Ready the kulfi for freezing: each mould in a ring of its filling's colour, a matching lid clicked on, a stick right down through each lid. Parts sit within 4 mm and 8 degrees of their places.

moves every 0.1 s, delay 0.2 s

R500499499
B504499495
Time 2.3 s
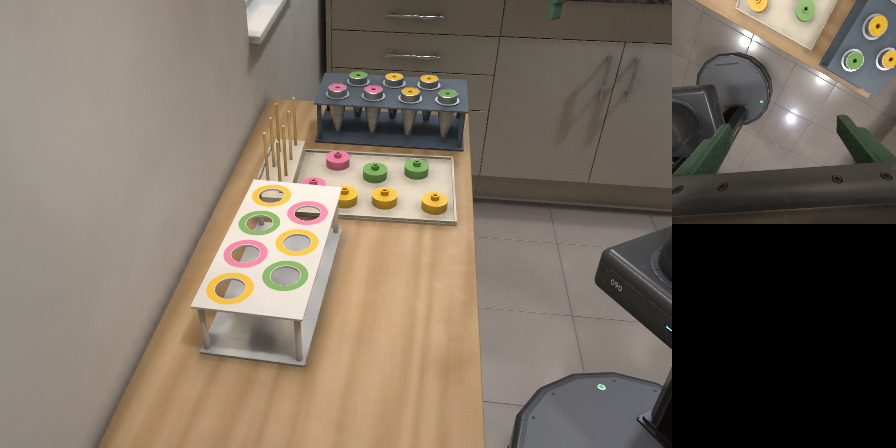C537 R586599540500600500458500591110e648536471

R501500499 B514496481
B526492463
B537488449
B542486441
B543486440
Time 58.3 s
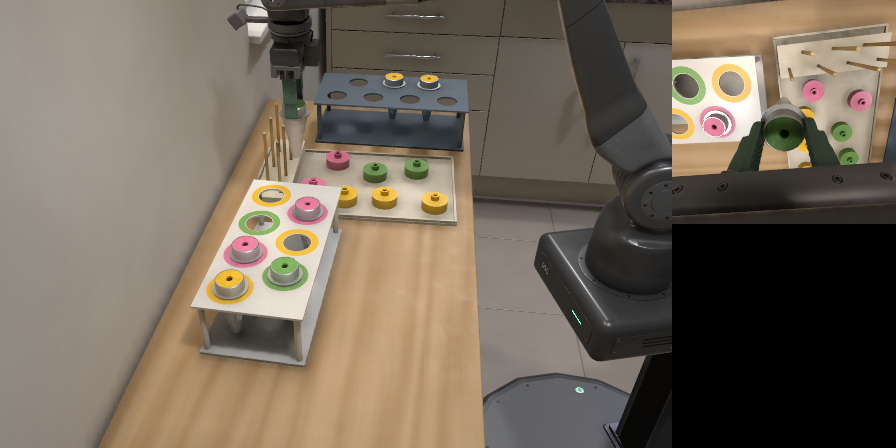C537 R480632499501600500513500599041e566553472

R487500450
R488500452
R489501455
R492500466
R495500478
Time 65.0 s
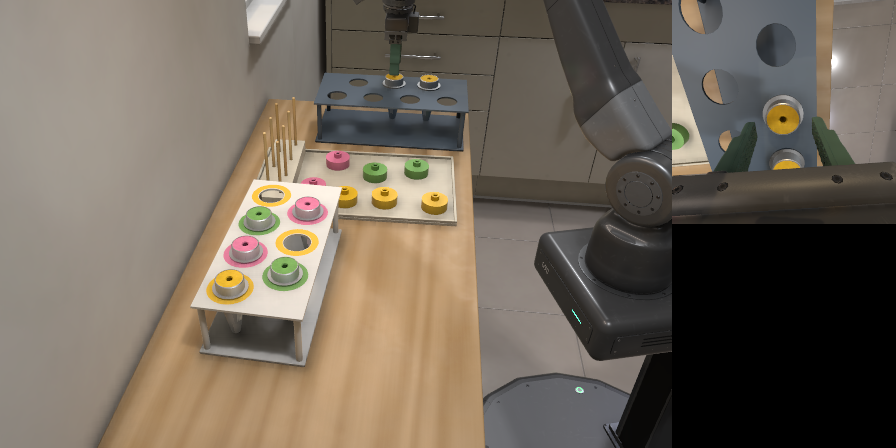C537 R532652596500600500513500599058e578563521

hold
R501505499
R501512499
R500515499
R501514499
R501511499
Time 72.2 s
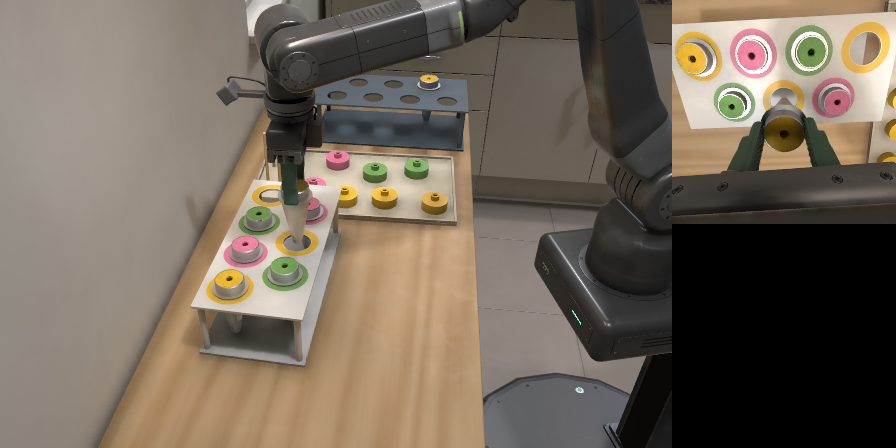C537 R484643452500600500513500599041e570551454

R501536500
R501523500
R501512500500500501517
hold
hold
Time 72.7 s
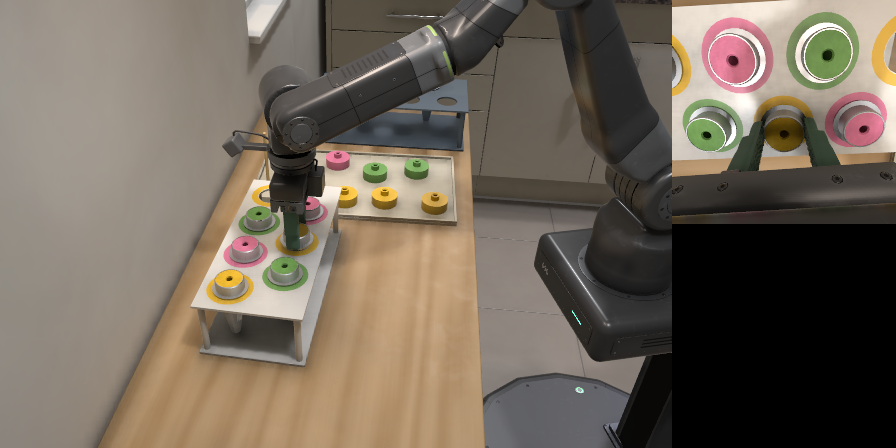C537 R484660452500600500513500599041e565555453

hold
hold
hold
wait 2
R501491500
R502483503
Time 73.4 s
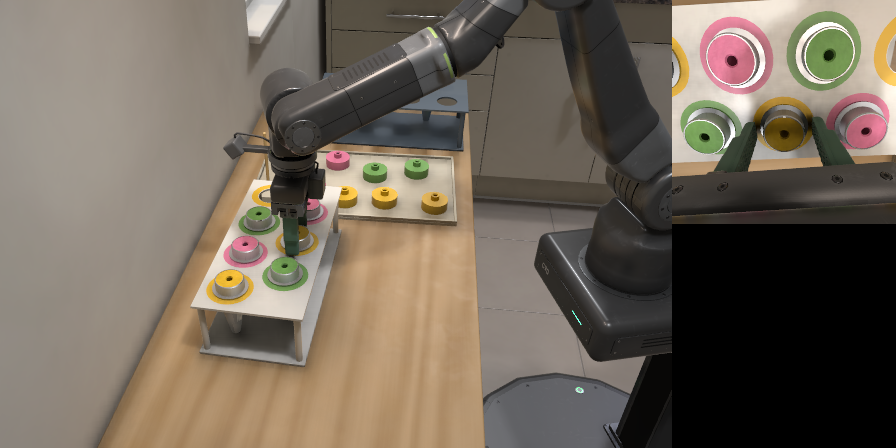C537 R484660452499600500513500599058e565555453

R507482514
R513485528
R518491540
R521496547
R522499550
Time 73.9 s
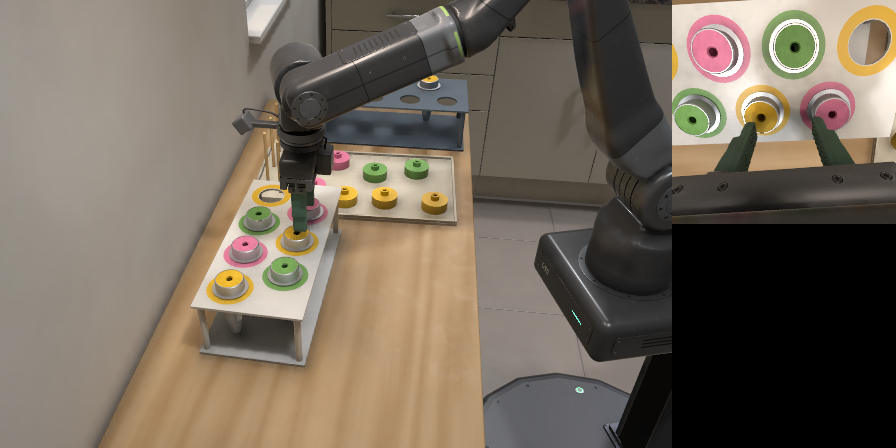C537 R489653462499600500513500599058e571550458

R522499551
R522499551
R522499550
R522499549
R522499550
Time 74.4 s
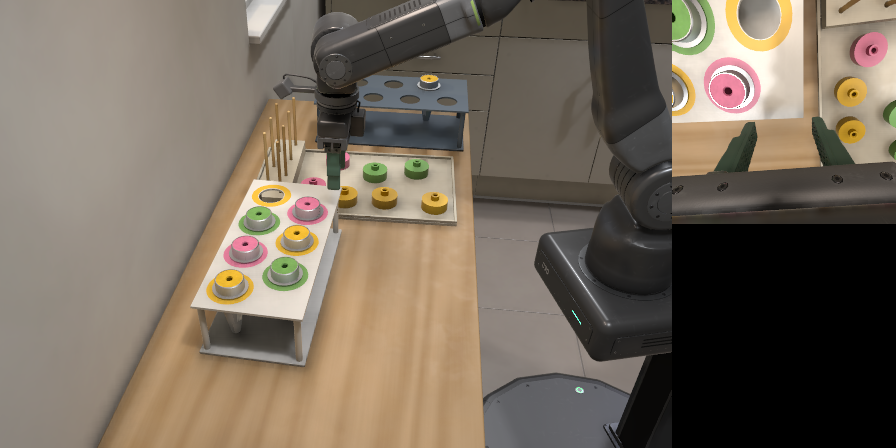C537 R502653490499600499513501599058e579546469

R522499550
R522499550
R522498550
R522498550
R522499549
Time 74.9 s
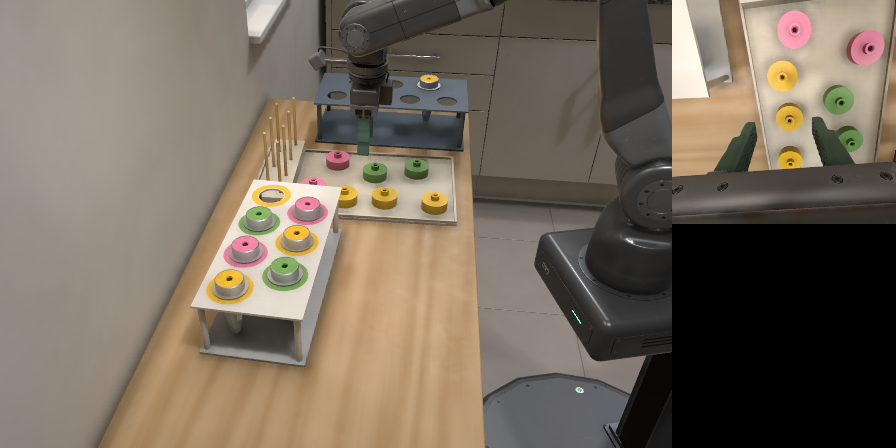C537 R515652517499600499513501599058e584544479

R522499549
R522499549
R522499550
R522499550
R522499549
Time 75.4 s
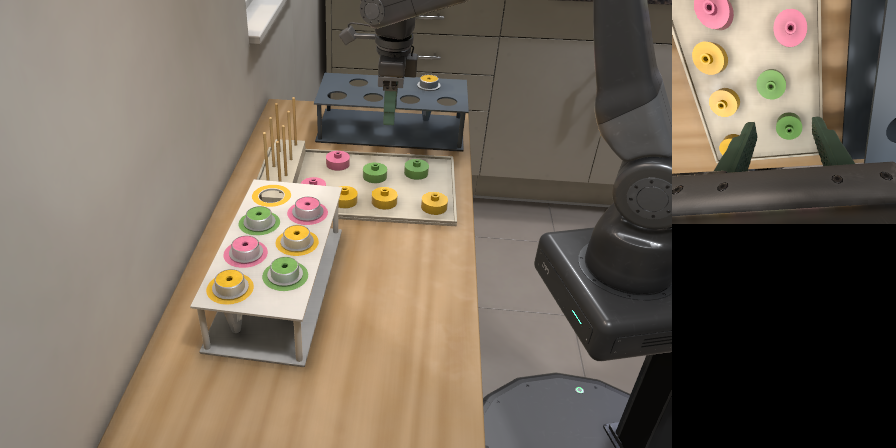C537 R528652545499600499513501599058e587545491

R522499549
R522499549
R522499549
R522499548
R521499548
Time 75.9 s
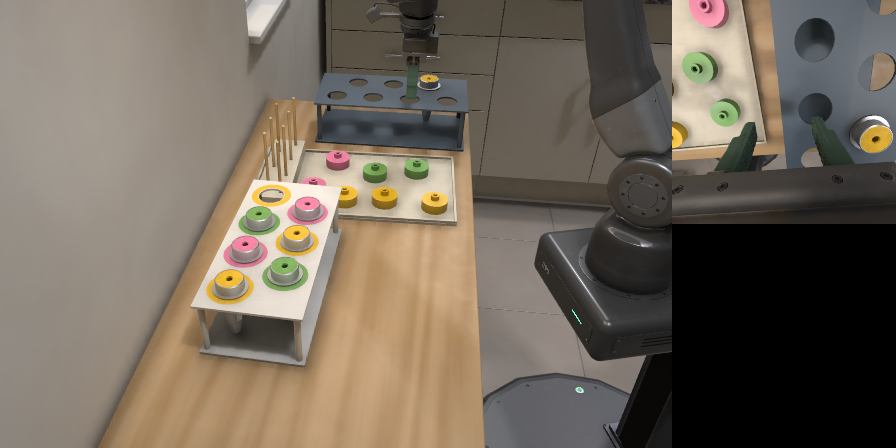C537 R543652575499600499513501599058e588549504

R520499545
R515499534
R510499521
R505499509
hold
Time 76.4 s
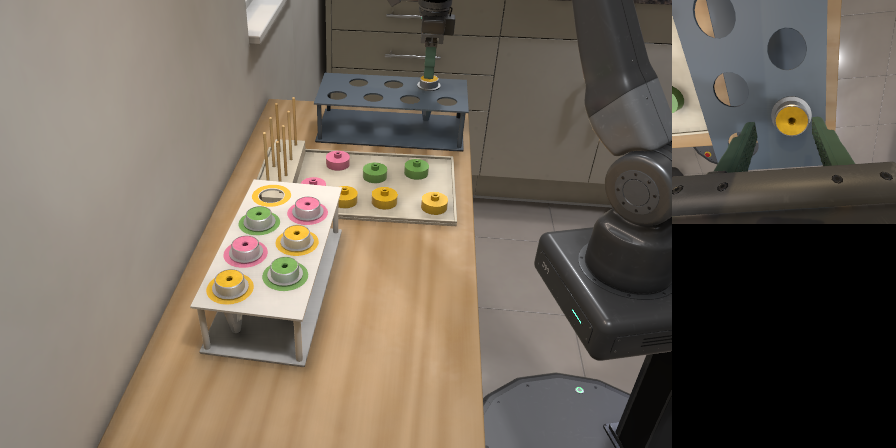C537 R552652593499600499513501599058e589555517

hold
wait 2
R500500498
R499500497
hold
hold
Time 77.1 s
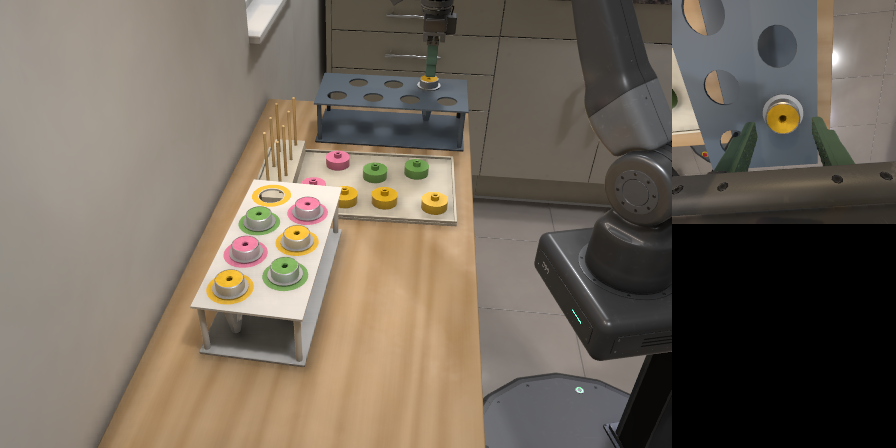C537 R552652593499600500513501599058e589555517

hold
R501505500
R501512500
R501516499
R500515499
R500510499
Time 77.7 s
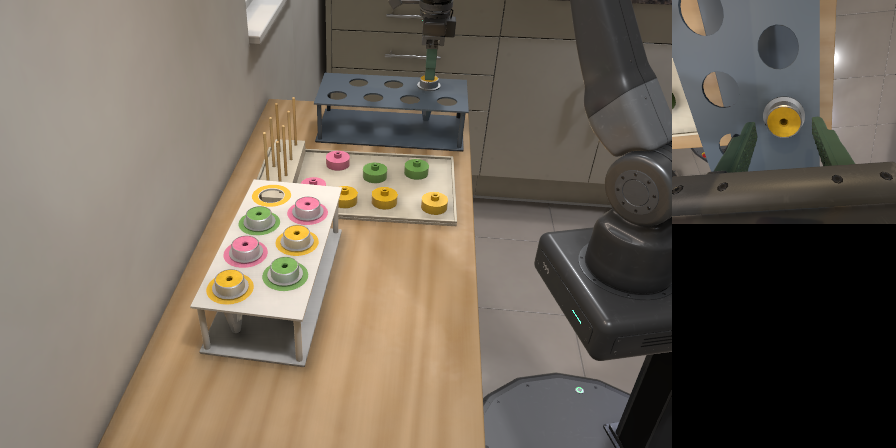C537 R552656593500600499513501599058e588556518

R501506499
hold
hold
R500500499501500500460
R500500499501500500460
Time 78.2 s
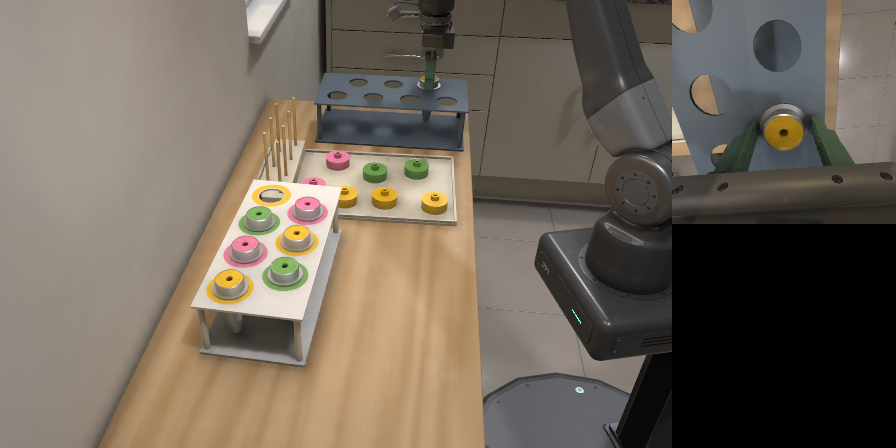C537 R552660593499600500513501599058e587557519

R500499499500500500460
hold
R501499499500500500460
R501499499500500500490
R501499499500500500490
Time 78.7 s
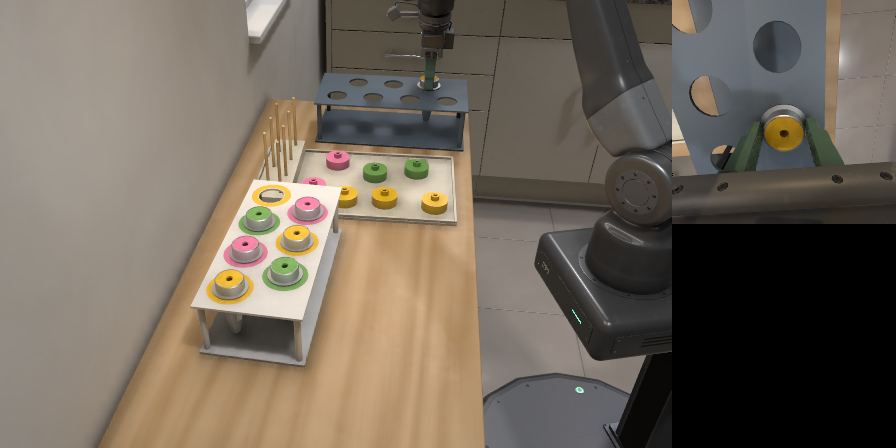C537 R552660593500600500513500599041e587557519

R501499499500500500490
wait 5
R500491499
R500481499
R501465499
R500453499
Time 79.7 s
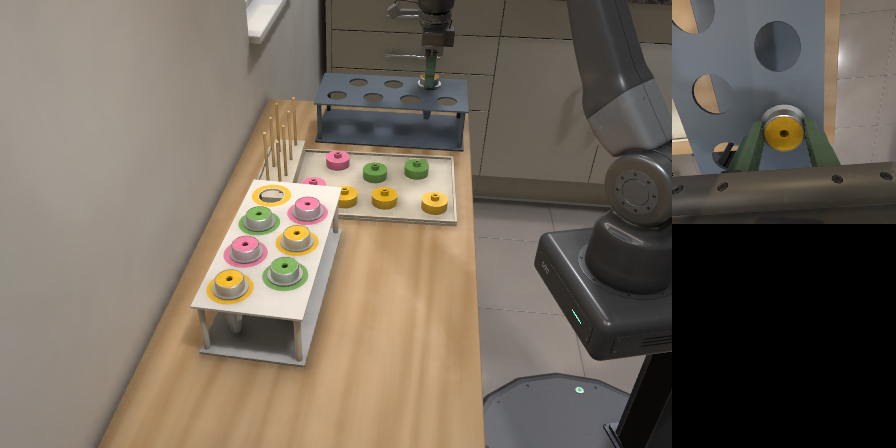C537 R552656593500600500513500599041e588556518

R498448495
R494451490
R487463479
R480477469
R475489461
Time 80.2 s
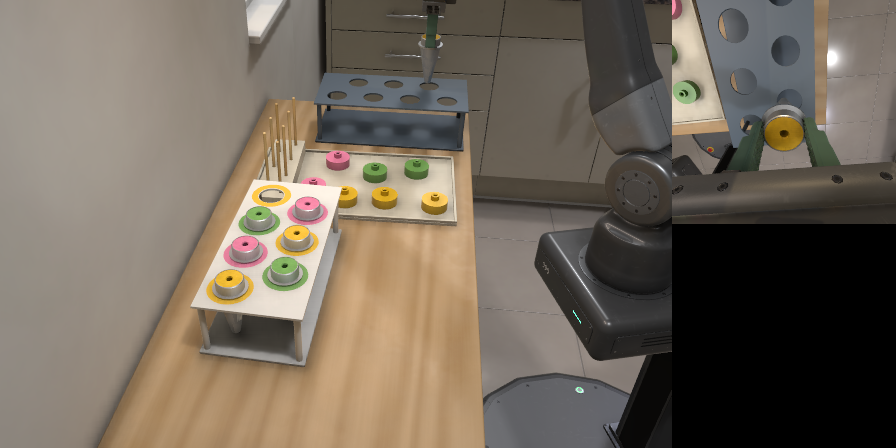C537 R547631587500600500513500599041e591550509

R472496456
R471499454
R471500454
R471501454
R471501454
